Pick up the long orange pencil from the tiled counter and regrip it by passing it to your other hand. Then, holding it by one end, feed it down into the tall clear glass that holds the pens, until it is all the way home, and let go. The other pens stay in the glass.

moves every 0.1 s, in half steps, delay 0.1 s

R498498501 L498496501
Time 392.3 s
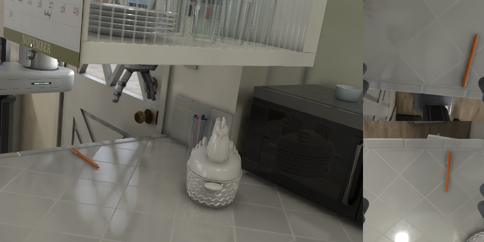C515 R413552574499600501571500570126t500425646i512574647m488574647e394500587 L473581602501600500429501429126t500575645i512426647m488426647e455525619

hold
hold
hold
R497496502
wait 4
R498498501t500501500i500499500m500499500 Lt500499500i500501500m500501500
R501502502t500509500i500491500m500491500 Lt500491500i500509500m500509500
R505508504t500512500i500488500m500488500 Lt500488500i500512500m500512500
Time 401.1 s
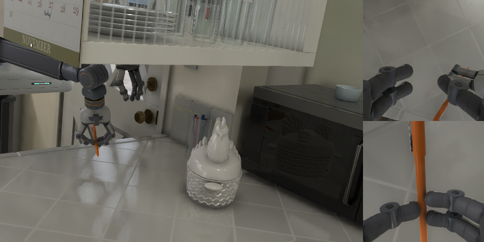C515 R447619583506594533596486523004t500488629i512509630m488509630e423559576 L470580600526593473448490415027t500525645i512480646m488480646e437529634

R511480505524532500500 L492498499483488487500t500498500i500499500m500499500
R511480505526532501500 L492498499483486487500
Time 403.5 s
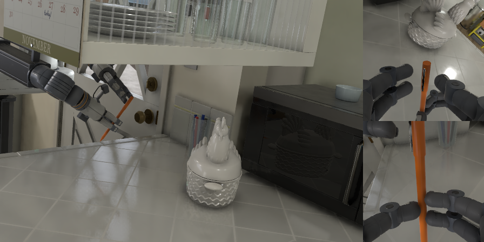C515 R460602587559554560565513425004t500488629i512509630m488509630e405566566 L465580595571553454476457413023t500521645i512480647m488480647e408548644

L511498492500502497500t500497501i500504500m500504500
L509498496t500497501i500504500m500504500
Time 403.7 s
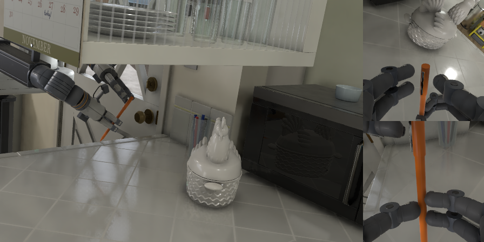C515 R460602587559554560565513425004t500488629i512509630m488509630e405566566 L467580594571553454476458413021t500520645i512482646m488482646e409549643

Lt500497501i500504501m500504501
Lt500495500i500504500m500504500
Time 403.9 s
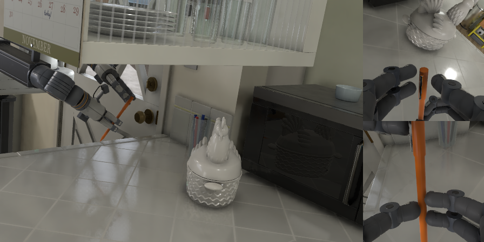C515 R460602587559554560565513425004t500488629i512509630m488509630e405566566 L468580594571553454474458413016t500517645i512485646m488485646e410549642

Lt500495500i500505500m500505500
Lt500495500i500505500m500505500
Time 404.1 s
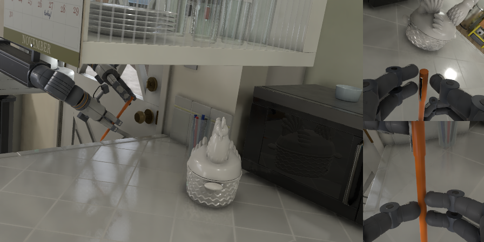C515 R460602587559554560565513425004t500488629i512509630m488509630e405566566 L468580594571553454474458413011t500515646i512487647m488487647e410549642

Lt500495500i500505500m500505500
Ri500493496 Lt500499500i500501500m500505500
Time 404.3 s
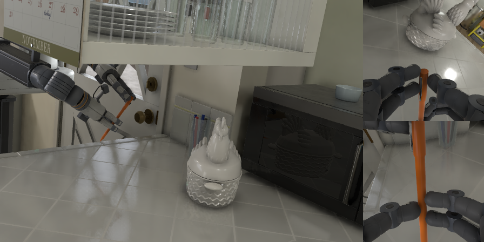C515 R460602587559554560565513425004t500488629i512509630m488509630e405566566 L468580594571553454474458413006t500513646i512489647m488489647e410549642

Lt500499499i500501499m500501499
Lt500500499i500500499m500500499
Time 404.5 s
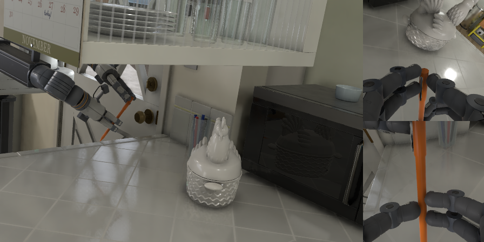C515 R460602587559554560565513425004t500488629i512509630m488509630e405566566 L468580594571553454474458413005t500512646i512490647m488491647e410549642

Lt500501500i500499500m500498500
Lt500502500i500497500m500497500
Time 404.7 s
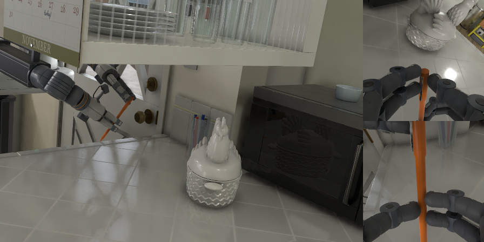C515 R460602587559554560565513425004t500488629i512509630m488509630e405566566 L468580594571553454474458413006t500513646i512489647m488490647e410549642

Lt500503500i500496500m500496500
Lt500505500i500495500m500495500
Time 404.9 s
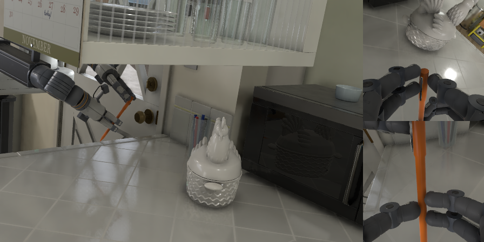C515 R460602587559554560565513425004t500488629i512509630m488509630e405566566 L468580594571553453474458413008t500514646i512488647m488489647e410549642

Lt500503500m500496500
hold
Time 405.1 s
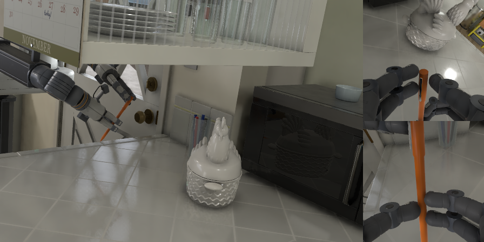C515 R460602587559554560565513425004t500488629i512509630m488509630e405566566 L468580594571553453474458413013t500516646i512486647m488486647e410549642

L498498501
L499502498
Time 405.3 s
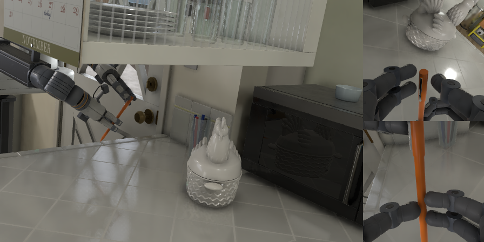C515 R460602587559554560565513425004t500488629i512509630m488509630e405566566 L468580594571553453474458413016t500518646i512484647m488484647e410549642

L499506496t500494500i500505500m500505500
Li500506500m500506500
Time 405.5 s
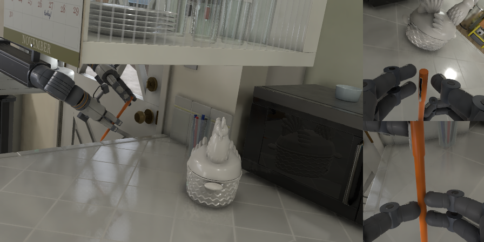C515 R460602587559554560565513425004t500488629i512509630m488509630e405566566 L468581593571553453474458413016t500517646i512484647m488484647e410549642

Lt500493499i500506499m500506499
Lt500493499i500506499m500506499
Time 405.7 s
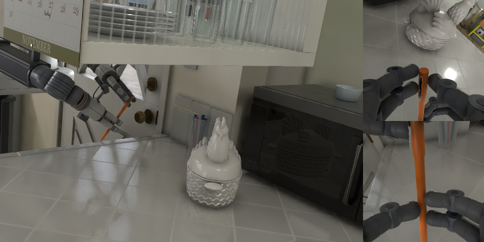C515 R460602587559554560565513425004t500488629i512509630m488509630e405566566 L468581593571553453474458413008t500513646i512488647m488488647e410550642

Lt500498499i500501499m500502499
Lt500495498i500503499m500504499
Lt500492496i500506497m500507497
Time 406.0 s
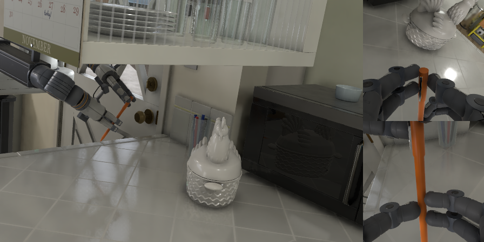C515 R460602587559554560565513425004t500488629i512509630m488509630e405566566 L468581593571553453474458413006t500512646i512489647m488488647e410550642

Lt500490495i500508497m500508496
hold
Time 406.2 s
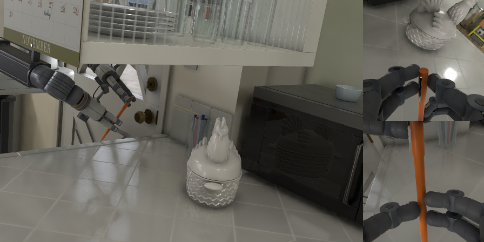C515 R460602587559554560565513425004t500488629i512509630m488509630e405566566 L468581593571553453474458413006t500511646i512489647m488488647e410550642

Lt500491496m500508497
hold
